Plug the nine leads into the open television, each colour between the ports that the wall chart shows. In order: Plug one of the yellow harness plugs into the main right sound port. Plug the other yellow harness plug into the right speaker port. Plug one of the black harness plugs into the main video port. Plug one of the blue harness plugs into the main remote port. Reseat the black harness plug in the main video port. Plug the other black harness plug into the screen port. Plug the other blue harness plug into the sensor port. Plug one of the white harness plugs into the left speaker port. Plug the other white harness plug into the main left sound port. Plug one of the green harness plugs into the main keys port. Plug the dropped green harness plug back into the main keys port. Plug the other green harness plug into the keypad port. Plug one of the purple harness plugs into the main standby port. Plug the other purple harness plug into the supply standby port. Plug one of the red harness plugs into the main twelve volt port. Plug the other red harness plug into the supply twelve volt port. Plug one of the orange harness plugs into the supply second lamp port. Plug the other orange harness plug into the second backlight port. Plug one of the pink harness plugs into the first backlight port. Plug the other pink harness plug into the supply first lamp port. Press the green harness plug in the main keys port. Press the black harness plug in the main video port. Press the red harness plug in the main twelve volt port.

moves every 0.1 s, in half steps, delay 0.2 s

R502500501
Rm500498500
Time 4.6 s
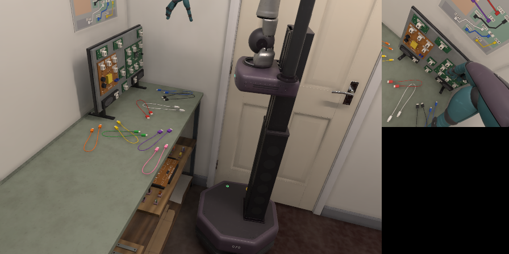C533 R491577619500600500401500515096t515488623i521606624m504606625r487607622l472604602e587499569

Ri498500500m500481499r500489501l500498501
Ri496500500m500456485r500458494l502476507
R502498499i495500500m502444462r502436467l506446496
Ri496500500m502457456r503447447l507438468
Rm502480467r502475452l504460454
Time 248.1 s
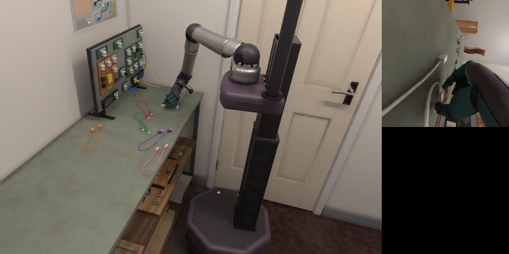C533 R475704624424560475529497404011t515529625i516566626m506543574r490540566l479539560e512596619

Rt500505500i500494500
Ri500494500
Rt501505500i501494500
Rt501505500i501493500
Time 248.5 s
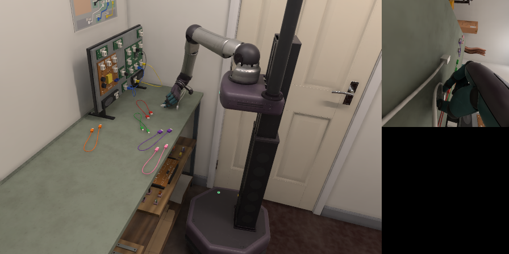C533 R475705625424560475529497404003t514534625i516560626m506543574r490540566l479539560e512596619

R501498498t501506500i501493500
R501492498t501504499i501494498l500500499
R501484498t502508497i502491496m500500498r500500498l500500498
R501470498t502513495i502489495m500500497r500500497l500500497
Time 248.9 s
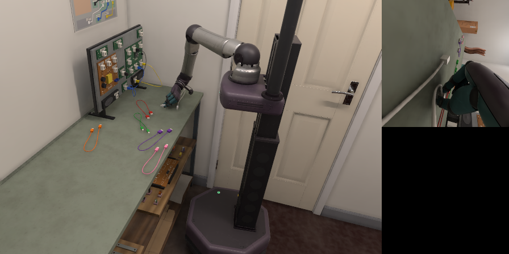C533 R475704624424560475529496404000t514535626i516556627m506543574r490540566l479539560e512596619

R502460499t502510496i501495497m500500497
R502464499t501507498i500496498m500500497r500500497l501500497
Rm500500497r500500497
Ri500494498m500500497l500501498
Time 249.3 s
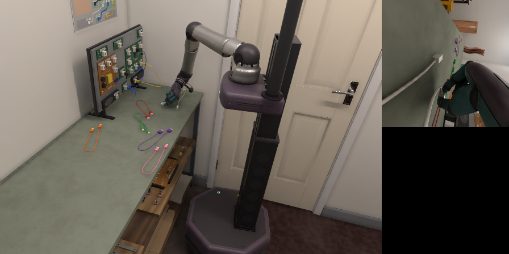C533 R475699624424560475529497404000t514536624i516557626m506543571r490540563l479539557e512591619

Ri501494498m500500497r500501498l500501498
hold
hold
R484484490501504502500t502510497i502490497r499501498l500500499
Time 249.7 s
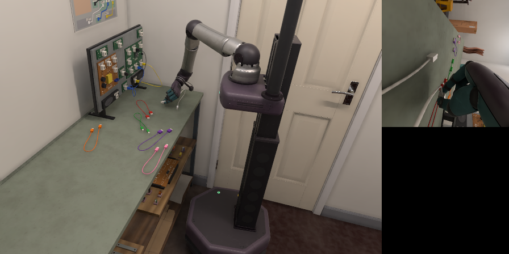C533 R475698624424560475529496404000t514536624i516556626m506544567r490541560l479540554e512591619

R467468481503508503500t502513496i502488496m500501498l500501498
R439454464506518507500r500501498
R419450451509526510500t502513496i501487496m500500497r500501498l500501498e476432461
R403454441507534510500m500500498r500501498e474434456
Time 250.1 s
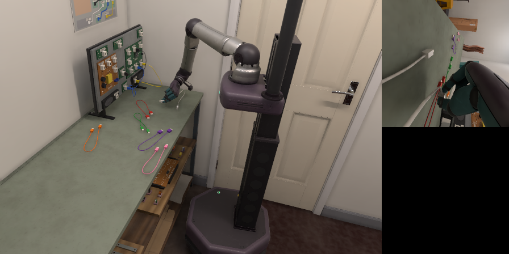C533 R471695623422559479525498403000t514536624i516556626m506544565r490542558l478541552e511586617

R396460437505538509500e474442454
R391468436502540506500
R389472437499542504500t503516494i503485493m500501499r500501499
R390476439496540501500t503519493i503482492
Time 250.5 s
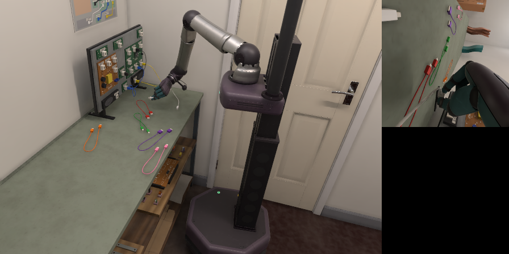C533 R454688614417556497506502400000t514536624i516556626m507544564r490542557l478542551e507576609

R389480441493538498500t504522492i504480491
R384484447491534497500t504524490i504478490
R382488456490528495500t505526489i505476489e466504456
R393490469493520496500t505527488i505475487e467512460
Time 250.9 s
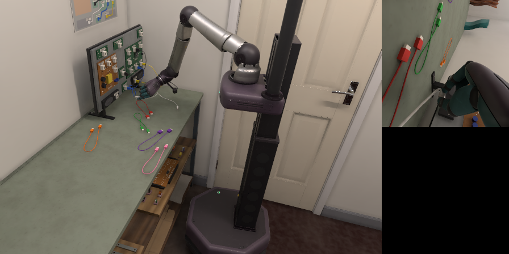C533 R435685605418556513484499401000t514536624i516555626m507545563r490543556l478542551e503572603

R409492483i505474487
R441492492
hold
Rt504520493i504481492
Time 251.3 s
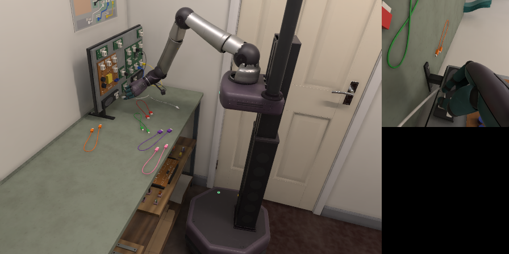C533 R419684602421559518476496403000t514537624i516555625m507545563r490543556l478542551e499574598

Rt503512496i502488496l500500499
Rt503513496
hold
hold
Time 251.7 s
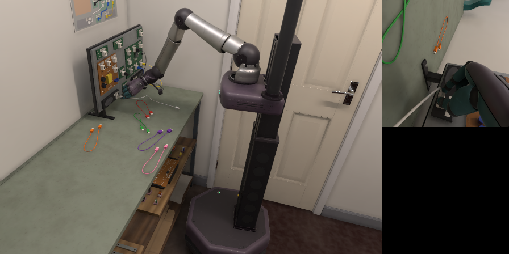C533 R418684602421559518475496403000t514536624i516556626m507545563r490543556l478542551e498574597

R498500501498504501500
R494500502497506503500
R492500502
R493498504499504502500
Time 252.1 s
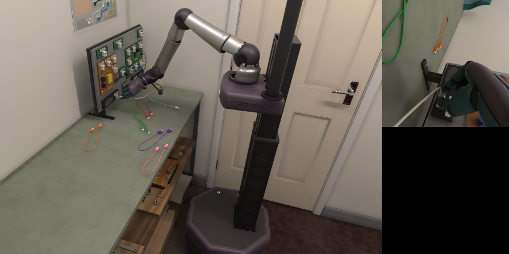C533 R418684602421558519474495404000t514536624i516556626m507545563r490543556l478542550e498574598

R493498504
R492498502
R492498502502498499500
R492498502502496499500
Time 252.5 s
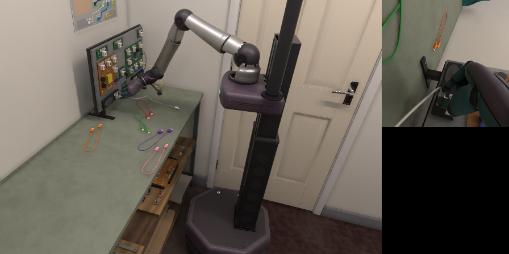C533 R416684603421558520472495404000t514536624i516556626m507545563r490543556l478542550e498575598

R489498505504496499500t503516495i503485494
R487498506504496501500t502518493i503482492l501500501
R485498506504496501500t502520492i504479491
R483498507504496501500t501522491i504476489
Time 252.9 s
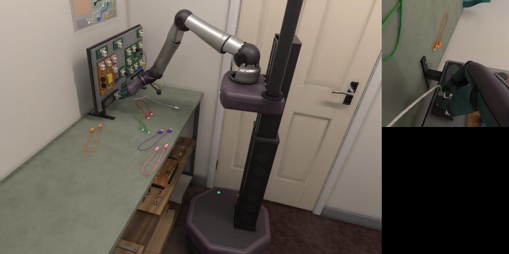C533 R415684603421558519474496403000t516537624i516556626m507545563r490543556l478542550e498576597

Rt501523490i506473487
Rt500523490i506471486
hold
Rt499522491
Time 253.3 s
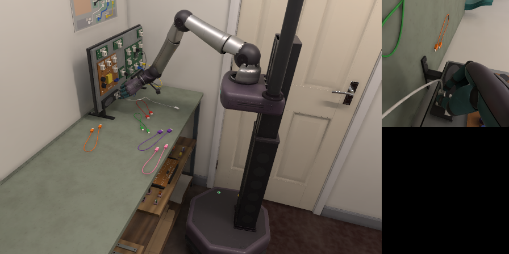C533 R415684602421558518476498403000t518539623i516558626m507545563r490543556l478542551e497576597

hold
Rt498522491
hold
R495498506
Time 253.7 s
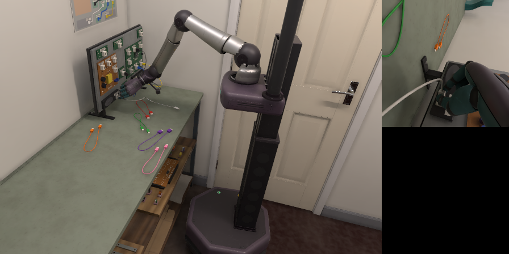C533 R415684602421558518476498403000t518540623i516558626m507545563r490543556l478542551e497576597

R501500504498502501500t497521491
R504500501496506501500
R504500501494508502500
R499498502498504501500
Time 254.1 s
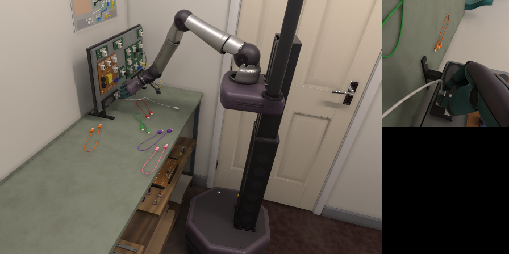C533 R415684602421558518475497403000t517539624i516557626m507545563r490543556l478542551e498576597

R495496504504496499500
R489496505506488498500t501523490
R487496506505484496500
R485496506507486496500
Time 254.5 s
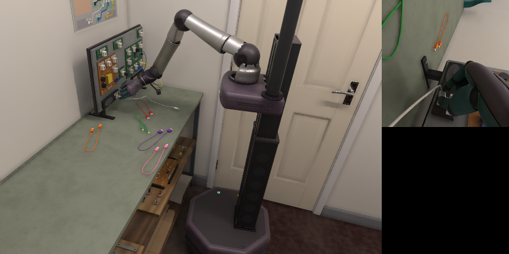C533 R415684603421559518476497403000t514538624i516556626m507545563r490543556l478542551e498576597

R485496506511490497500
R485496506516494497500
R483496505516496497500
R483496505508498500500
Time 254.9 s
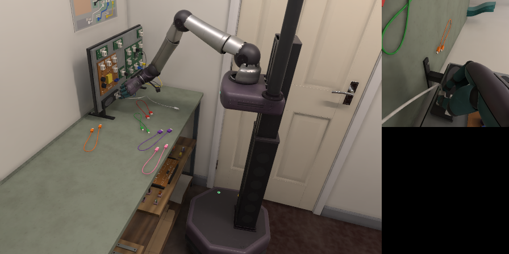C533 R415684603422560516482503402000t515538624i516556626m507545563r490543556l478542551e497576596

R483498505501500502500t503525489
R483498507497500503500
hold
hold
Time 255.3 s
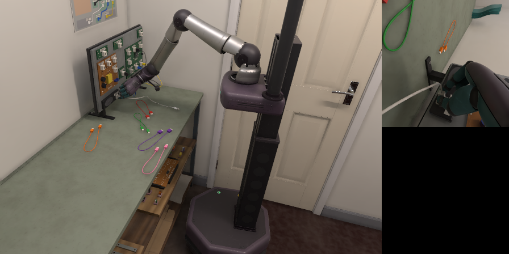C533 R414684603422560516483505402000t517538624i516556626m507545563r490543556l478542551e496575595

hold
hold
hold
R494498502498502499500
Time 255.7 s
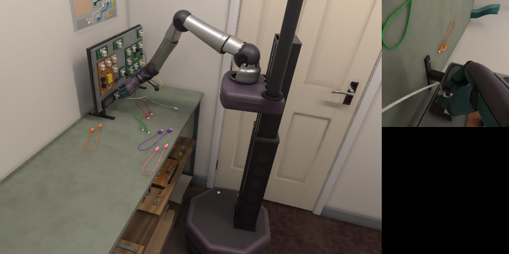C533 R413684604421560516484505401000t517538624i516556626m507545563r490543556l478542551e496576595

R494498502497502497500
R492498502
hold
R490498503
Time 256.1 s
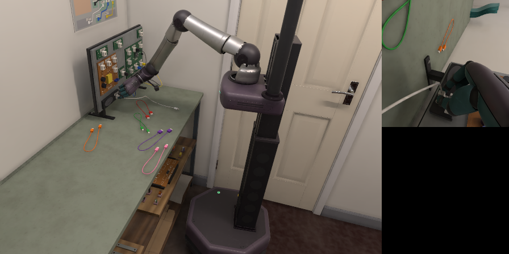C533 R413684604423561516483504402000t517538624i516556626m507545563r490543556l478542551e496576595

hold
R489498503500500500500
R489498503t500525489
hold
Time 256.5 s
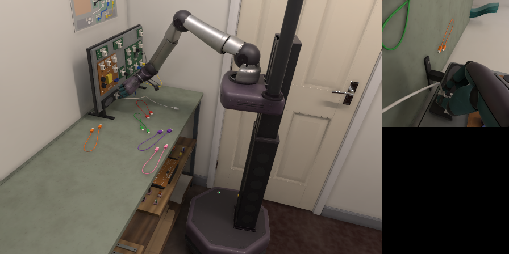C533 R413684604423562515483503402000t517538624i516556626m507545563r490543556l478542551e496576595

R489498503
hold
hold
R496500501
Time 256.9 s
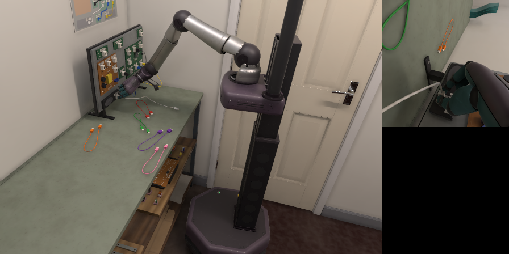C533 R413684604423562515483503401000t517538624i516556626m507545563r490543556l478542551e496576595

R502500499
R504500499
Rt500519493i504478491
R500500500t500507498i501492498
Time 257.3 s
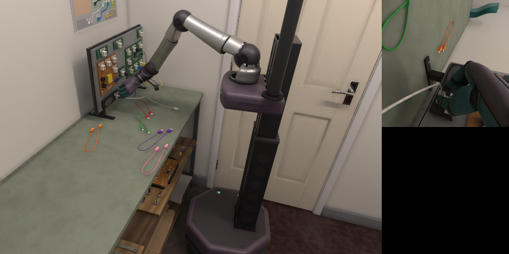C533 R413684603423562515483503402000t516538624i516556626m507545563r490543556l478542551e496576595

R498500501t501499500i500501500
Rt501497500i500503500
R498498501t501495499i500505499
Rt499492500i499508499m500498503r500498503l501498502
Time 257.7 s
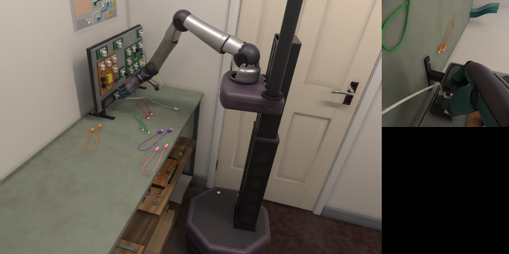C533 R413684604423562515483503402001t517536624i516558626m507545563r490543556l478542551e496576595

R504496499i499506499m500499504r500499503l500498505
R510494497t498497501i499503500m500500506r500498506l500499504
R516488497m500500504r500499503l500499503e500488494
R531478493m500498505r500500502l500500502
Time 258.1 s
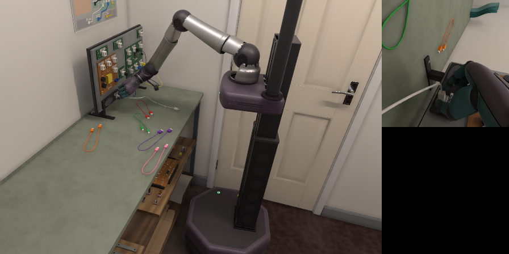C533 R413684604423562515483503402011t516529624i515565625m507544567r490542560l478540555e496575595

R547468490i500499500m500498504r500500502
R559462489m500499504l500500502
R561460488r500500502
R545470491r500500502l501500502
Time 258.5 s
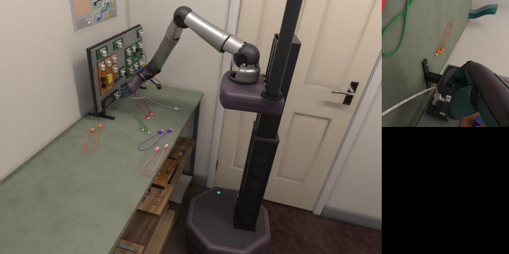C533 R419680602423562516483504402009t515529625i515565625m507542572r490541563l478540557e498569594

R525482494m499501501r500500502
hold
R504498499m500501501r500499501l500500501
Rr500499501
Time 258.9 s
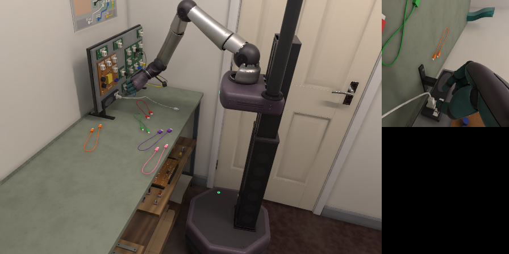C533 R425676601423562516483503402009t515529625i515565625m506543573r490541565l479540559e501564594

hold
hold
hold
hold
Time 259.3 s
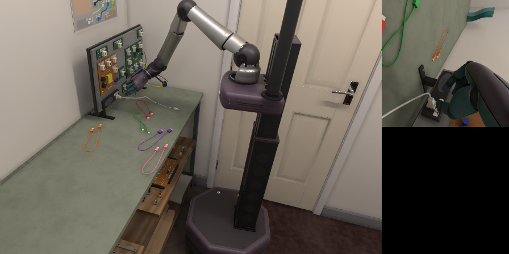C533 R425676601423562515483503402010t515529625i515565625m507543574r490540566l478539559e501564594

hold
hold
hold
hold
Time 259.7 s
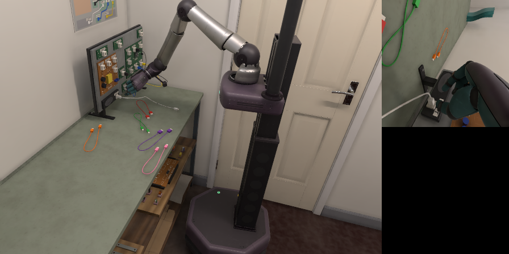C533 R425676601423562515483503402010t515529625i515565625m507543574r490540566l478539559e501564594

hold
R529494500499504498500t500497500i500502500
R556488500498510499500
R583482505494522495500e531454505
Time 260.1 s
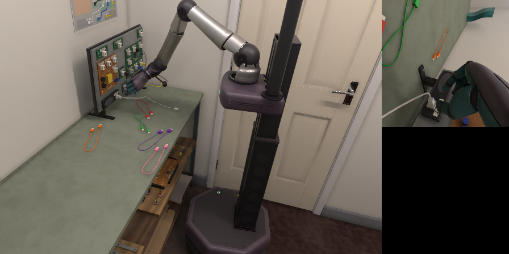C533 R425676601423562516483503402010t515529625i515565625m507543574r490540566l478539559e501563594

R597482509489532493500e537448504
R598484513486540489500
R597488517486546488500
R591490519486546488500
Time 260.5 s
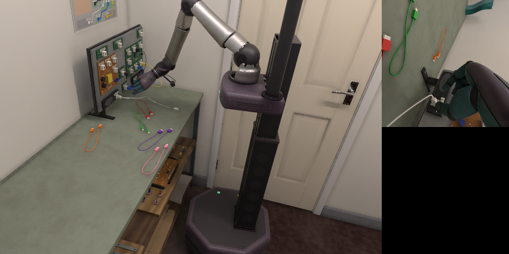C533 R440674603428565524468500405013t515526625i515566625m507544574r490540566l478539559e507555595

R590492521486548489500
R588494522486546489500
R586494522486546489500e527470500
R586496522486546488500e525472499
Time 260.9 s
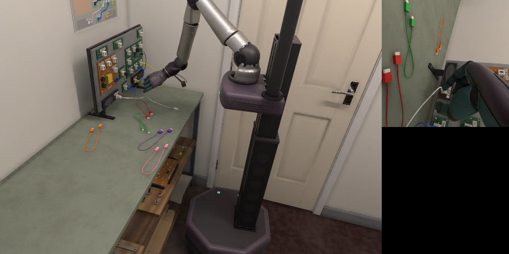C533 R454672606440572536444495417013t515526625i515566625m507544574r490540566l478539559e513549596

R586498522484548488500e523474499
R588500524486548488500e523478501
R590502523486548489500e521480502
R590504523486546489500e522484504
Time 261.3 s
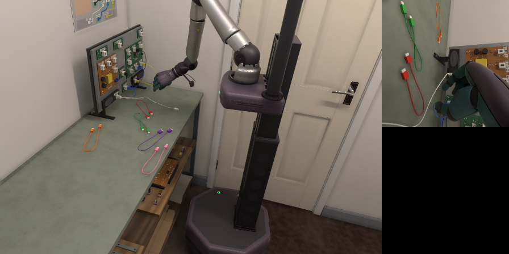C533 R469672610456579543424493435013t515526625i515566625m507544574r490540566l478539559e517545597

R592504523486546489500e522486504
R594506520486546488500e521488506
R596508519486546488500e519490509
R589512519489538491500e517498516
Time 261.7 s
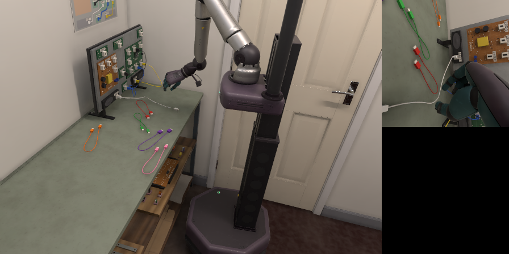C533 R484673614472584546410494457013t515526625i515566625m507544574r490540566l478539559e521542597

R578514516491530492500e514506519
R553512511e509506516
R529506506e505504509
Re501502504
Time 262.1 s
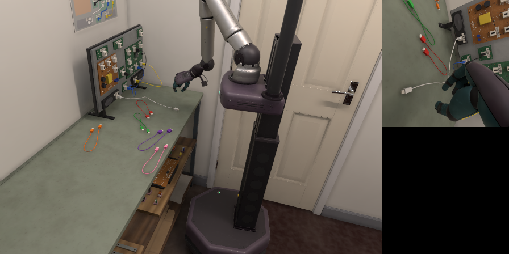C533 R497676617485588545403496475013t515526625i515566625m507544574r490540566l478539559e523542600

hold
hold
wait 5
R500494492499492502500
R497490482500482506500
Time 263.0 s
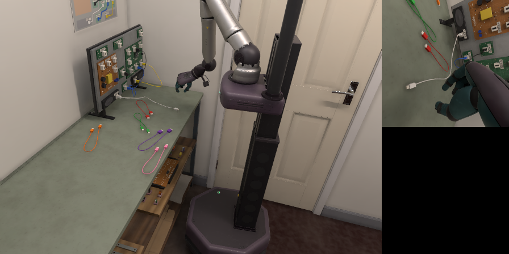C533 R498676617486588545403497476013t515526625i515566625m507544574r490540566l478539559e523543601

R495480470498470509500
R497472461500460513500
R498466457500454513500
R499466454500452515500
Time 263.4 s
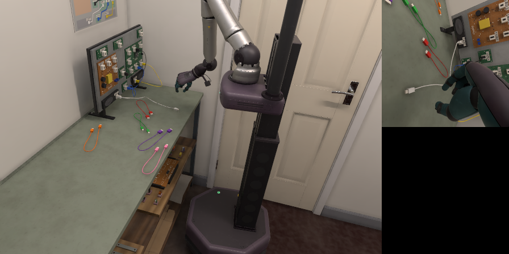C533 R497674613477588542407493463013t515526625i515566625m507544574r490540566l478539559e526541602

R501466454500452515500
R503466453498452515500e517490501
R505466453499452517500e515492500
R505466453499450517500e510494499
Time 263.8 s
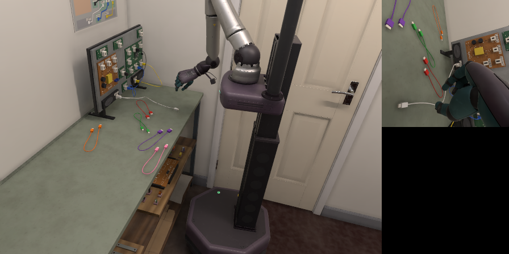C533 R496668606459585534421486440013t515526625i515566625m507544574r490540566l478539559e530539602

R507468454499450517500
R509468453498450515500
R512468455496452516500
R512468455497452518500
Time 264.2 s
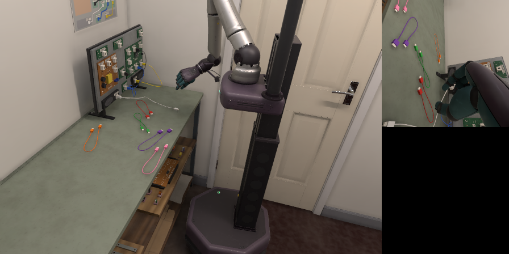C533 R496663598444580520443480421013t515526625i515566625m507544574r490540566l478539559e532538602

R514470456497452518500
R516472456497452518500
R517472457497452518500
R519474459497452518500
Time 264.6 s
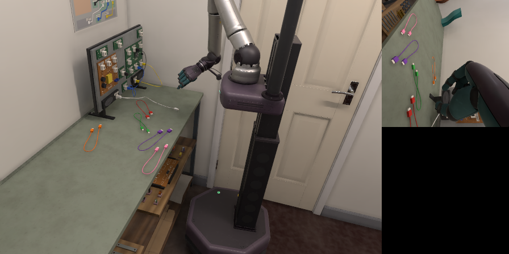C533 R497657590433575503468475409013t515526625i515566625m507544574r490540566l478539559e533537602

R520474461497452518500
R522476462497452520500
R523476464497454520500
R524478468497454520500
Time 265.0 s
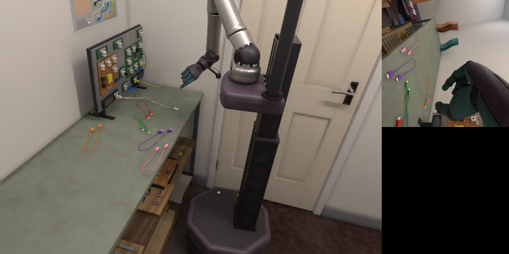C533 R500653583428568483496471404013t515526625i515566625m507544574r490540566l478539559e533538602

R524480470497452518500
R525482472497452518500
R526484474497452518500
R529486477497452518500
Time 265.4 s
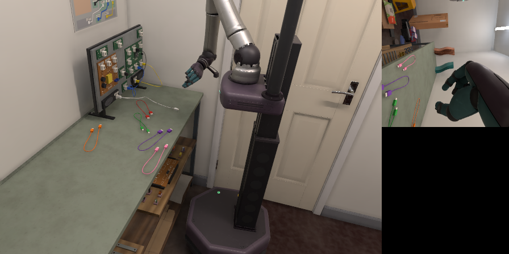C533 R504649577429560463524471407013t515526625i515566625m507544574r490540566l478539559e532539602

R529488479497452518500
R528490481497452518500
R527494486497452520500
R526496490499452519500
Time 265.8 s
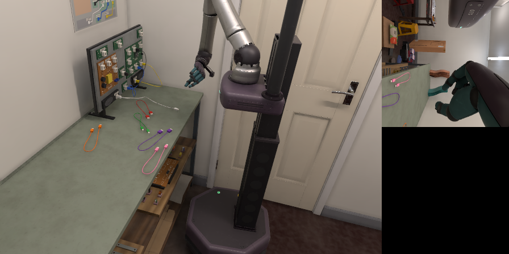C533 R508647572435552444550474418013t515526625i515566625m507544574r490540566l478539559e530540602

R527498492499452517500
R525500494499452517500
R526502496499452517500
R525506501499452517500
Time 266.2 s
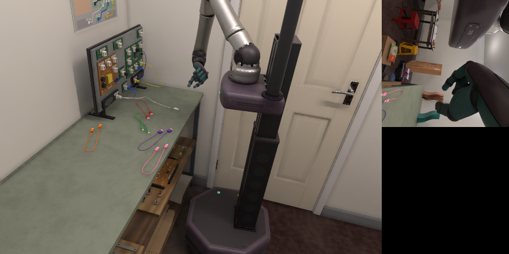C533 R513646570448545428573480434013t515526625i515566625m507544574r490540566l478539559e527541602

R523508506499452517500
R519512509501452516500
R518514511501452516500
R517516514503452516500
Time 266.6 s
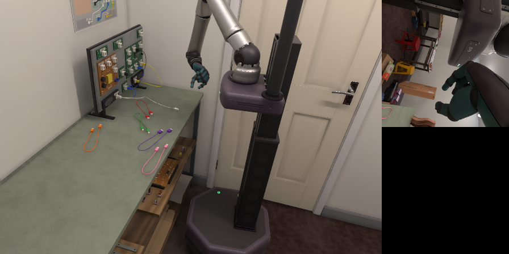C533 R517647571465541416589487456013t515526625i515566625m507544574r490540566l478539559e523543601

R513520517503452516500
R513522521503452516500
R507526525505452515500
R504528528505452515500
